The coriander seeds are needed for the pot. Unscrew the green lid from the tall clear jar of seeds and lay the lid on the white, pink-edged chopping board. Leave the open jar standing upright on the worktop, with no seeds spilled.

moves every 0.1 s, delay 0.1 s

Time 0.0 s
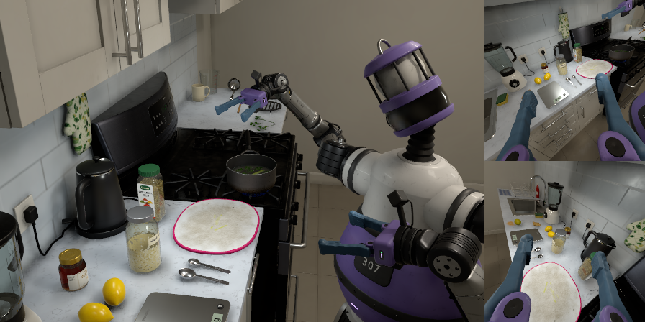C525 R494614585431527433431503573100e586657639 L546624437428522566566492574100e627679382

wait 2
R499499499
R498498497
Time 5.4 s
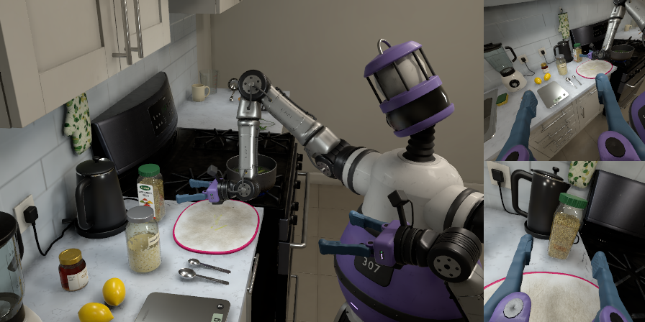C525 R455679583406517529529500596100e514596597 L546624437428522566566492574100e627679382

R468518509e490517501 L499500501499500500492
R462518511e489518500 L496502503492502501500
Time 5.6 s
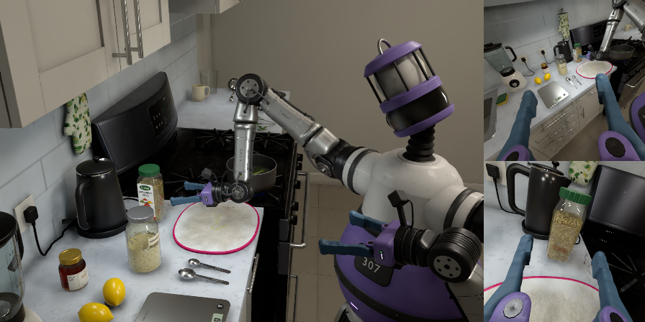C525 R450683584406517529530500596100e513600598 L546624437428522566566492575100e627679382

R459517511 L492505506485504503500
R462514511 L490506508483504503500
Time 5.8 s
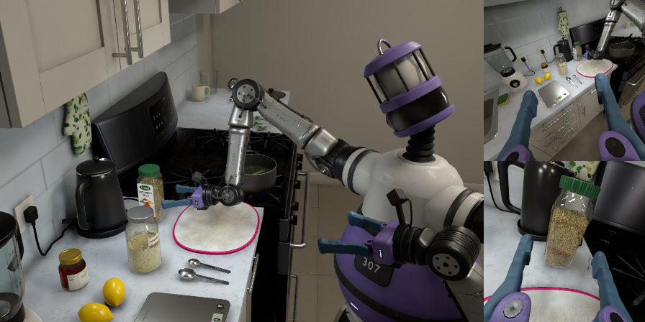C525 R441687587406517529530500595100e510604598 L545625438429524566567497574092e626677382

R468510509 L490506508483505503500
R476505506 L491505507483506503500
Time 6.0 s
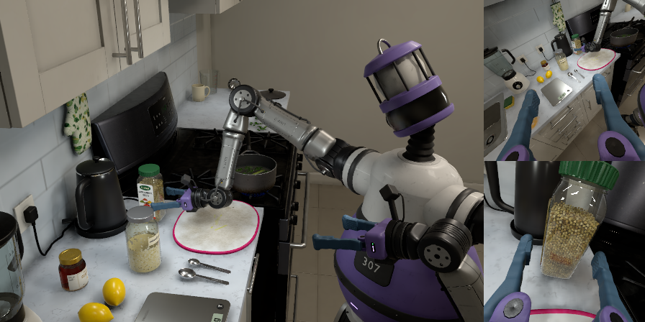C525 R433690590406517529530500595100e508608599 L543626439430531564570509571092e623674381

R484503504 L492505506484505503500
R492501502 L495503504490503502500
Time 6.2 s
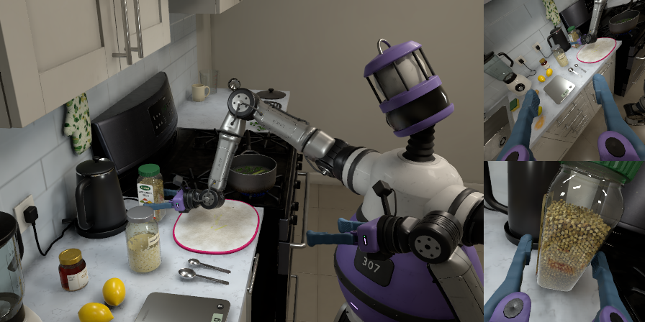C525 R427691592406517529530500595100e507611599 L541627441432537563572520566092e619671381

hold
hold
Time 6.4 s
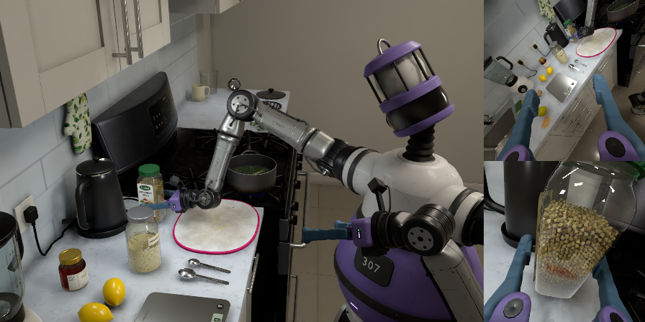C525 R425692592406517529530500596100e507612599 L540628442433541562574527562092e617669381

R500500500500500500460
R500501500500500500460
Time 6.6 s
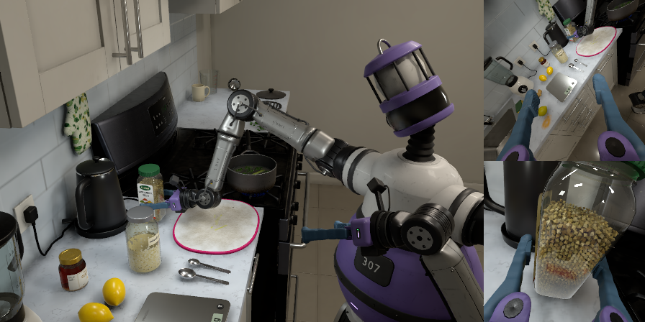C525 R425692592406517529529500596100e507611599 L540628442433542562574527562092e617669381

R500501500500500500460
R500500500500500500460
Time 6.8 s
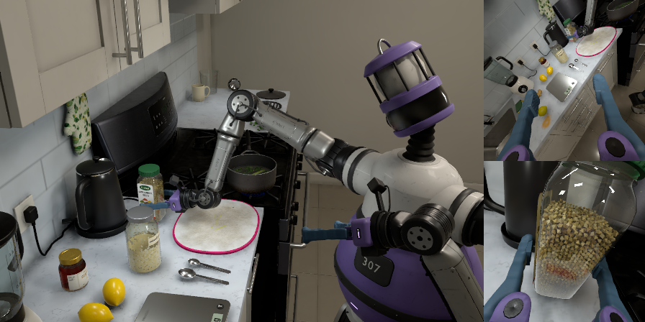C525 R425692592406517529530500596090e507612599 L540628442433542562574527562092e617669381

R500499500500500500490
R500499500500500500490
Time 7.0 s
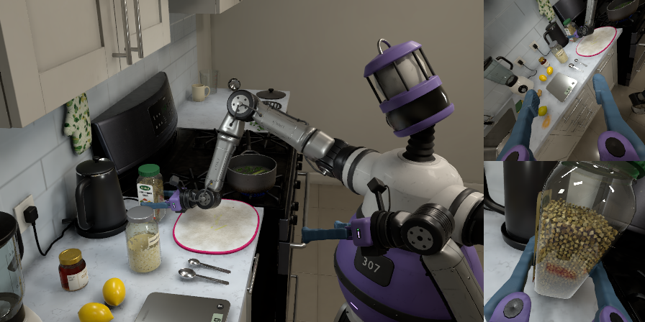C525 R425692592406517529530500596077e507612599 L540628442433541561574527562092e617669381

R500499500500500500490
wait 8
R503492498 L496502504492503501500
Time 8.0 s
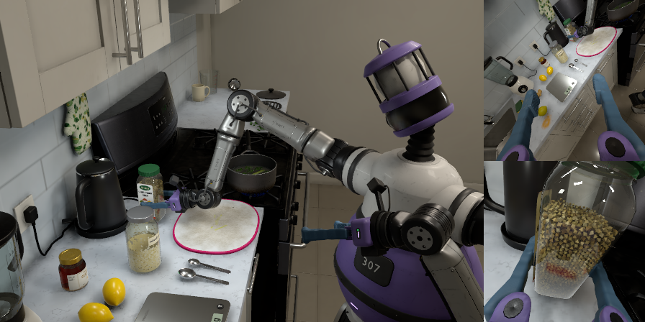C525 R425692592406517529530500596077e507612599 L540628442433542561574527562092e617669381

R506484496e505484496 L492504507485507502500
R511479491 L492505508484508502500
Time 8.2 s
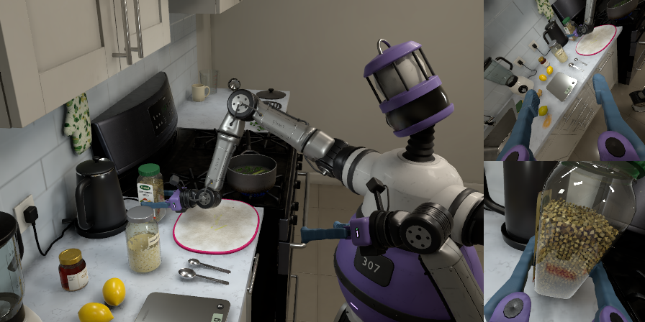C525 R425691592406517529529500596077e507610599 L539629443434544561575530559092e616667381

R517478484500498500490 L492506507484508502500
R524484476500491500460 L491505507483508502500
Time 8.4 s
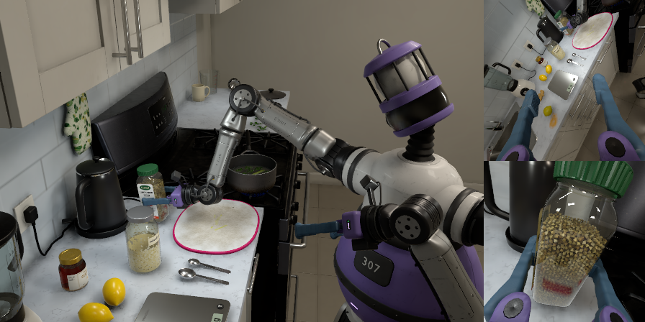C525 R428686590406517529529500596079e509606598 L537630445437550559577539550092e612664381

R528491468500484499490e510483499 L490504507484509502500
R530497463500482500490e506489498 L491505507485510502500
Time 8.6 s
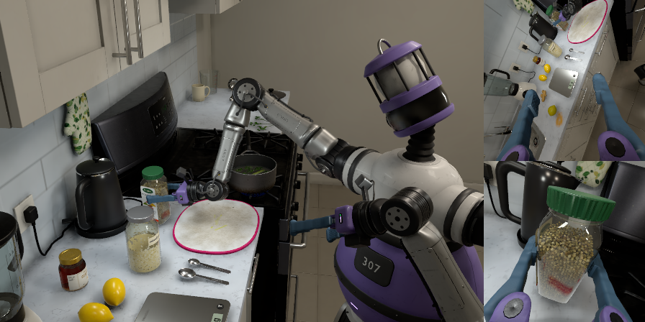C525 R433682585404517523523500597080e512601598 L535631446439557556579546540092e608661382

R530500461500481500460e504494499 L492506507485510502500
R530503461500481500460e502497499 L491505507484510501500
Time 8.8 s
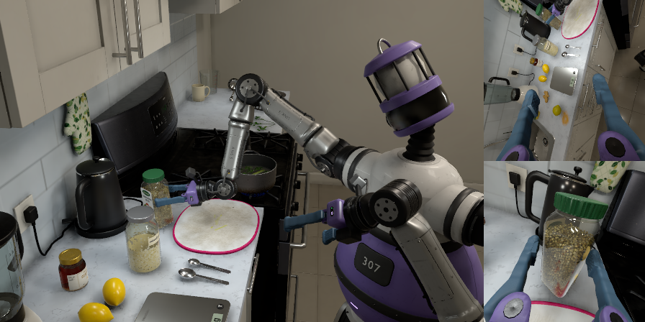C525 R439681576402517509510500600081e513598598 L533632448443562554581552527092e605657383

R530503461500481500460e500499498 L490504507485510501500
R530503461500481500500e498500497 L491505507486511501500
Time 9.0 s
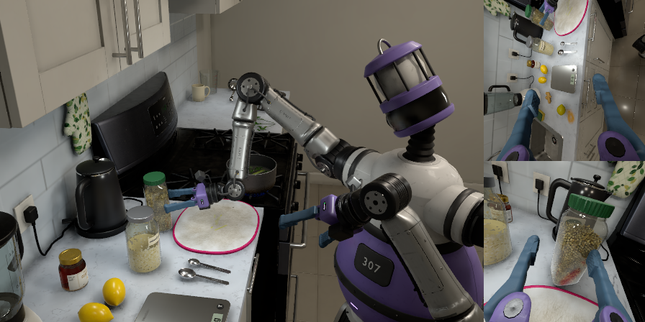C525 R446681568402517495495500600082e514597597 L531633450446568550582555514092e601654385

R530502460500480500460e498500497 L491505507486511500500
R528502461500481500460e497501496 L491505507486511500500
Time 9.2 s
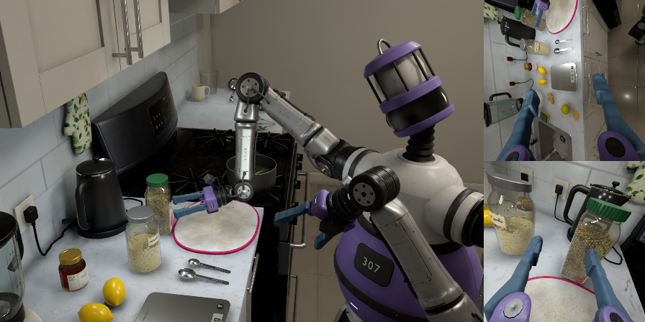C525 R452682559403517481481500598061e513597597 L529634451449572547582557501092e598651386

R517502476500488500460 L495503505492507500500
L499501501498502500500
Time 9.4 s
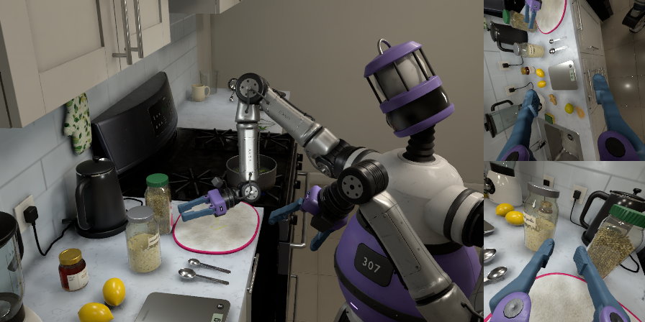C525 R459682550407517468467500594025e513597596 L527635453453577543582556487092e595648389

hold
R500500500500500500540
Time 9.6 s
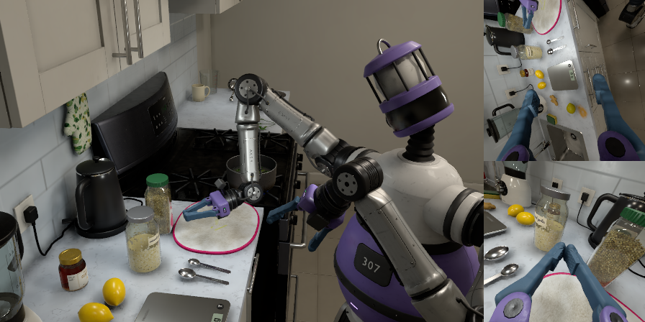C525 R460682548408517465464500593000e512598596 L527636453454578542581556485092e594647389

R499502507500504500540
R498504516500510500540
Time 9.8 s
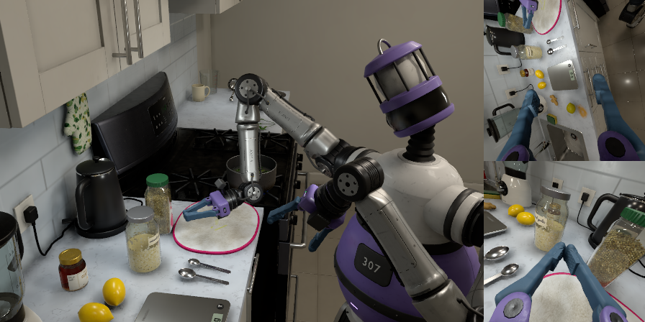C525 R460682548408517464464500593000e512598596 L527636453454578542581556485092e594647389

R497506522500514500540
R496506526500516500540e497511506
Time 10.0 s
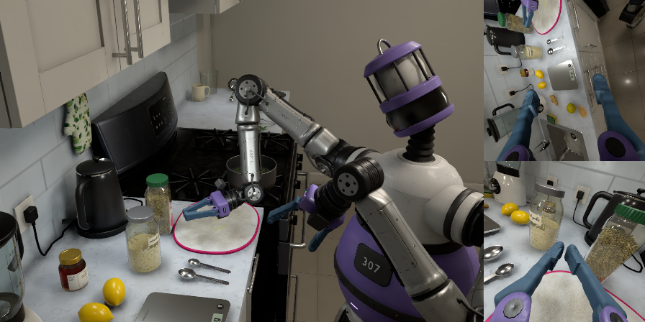C525 R459683551406517471471500596014e512599597 L527636453454578542581556485092e594647389

R496507528500518500540e496511506
R497507528500518500540
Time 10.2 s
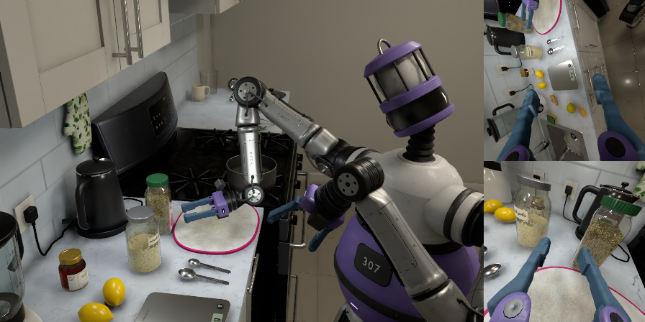C525 R459684557403517483482500598054e512601599 L527636453454578542581556485092e594647389

R497506526500516500531
R497506523500515500500
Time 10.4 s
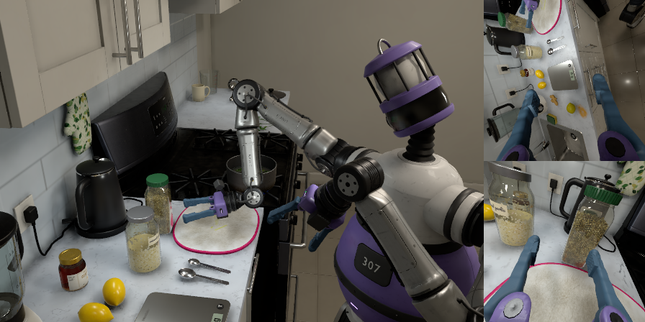C525 R458686563402517496496500600093e511604600 L527636453454578542581556485092e594647389

R499504515500510500500
hold
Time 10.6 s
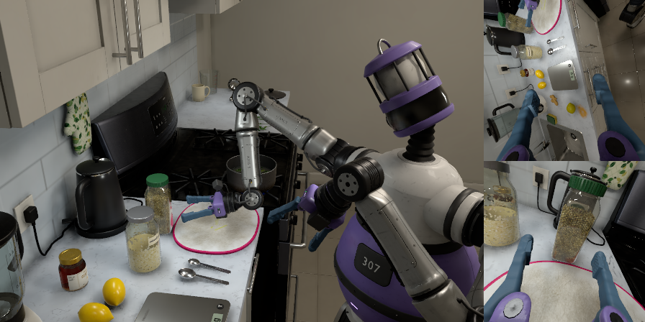C525 R458687569402517508508500600100e511607602 L527636453454578542581556485092e594647389

hold
R490501500
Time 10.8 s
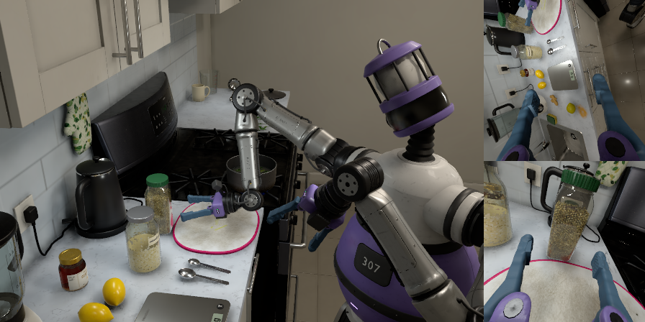C525 R458688570402517511511500599100e511608603 L527636453454578542581556485092e594647389

R479503502
R471505503e497503497
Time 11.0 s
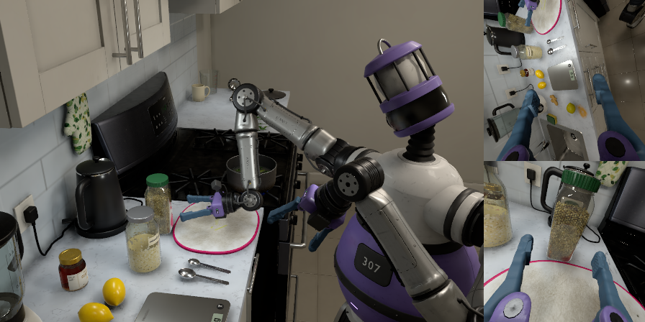C525 R456688570402517511511500599100e511608603 L527636453454578542581556485092e594647389

R467506503e495505495
R467506502
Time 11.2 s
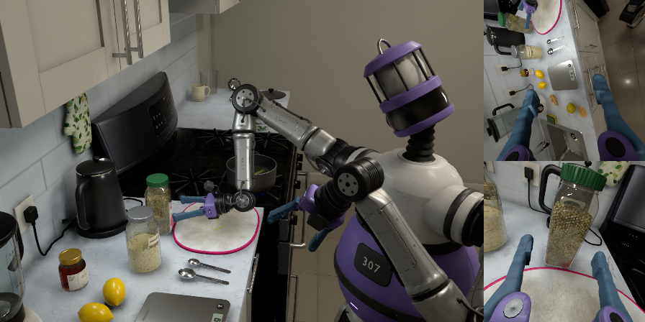C525 R450689571402517511511500599100e510609603 L527636453454578542581556485092e594647389

R470506502
R477504502
